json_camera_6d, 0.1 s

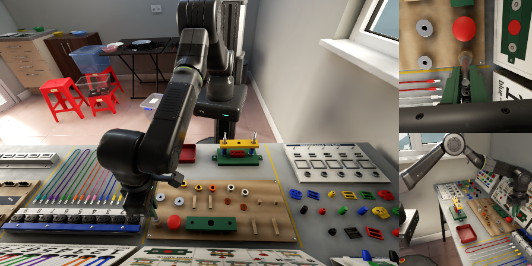R -127 203 474, 5 76 65, -3 65 -76, 11. Base. Camera 1318, -5 -76 -64
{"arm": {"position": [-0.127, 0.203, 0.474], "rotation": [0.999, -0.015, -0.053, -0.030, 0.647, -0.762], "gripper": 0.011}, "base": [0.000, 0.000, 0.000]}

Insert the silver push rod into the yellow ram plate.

{"arm": {"position": [-0.127, 0.177, 0.451], "rotation": [0.999, -0.015, -0.053, -0.030, 0.648, -0.761], "gripper": 0.000}, "base": [0.000, 0.000, 0.000]}
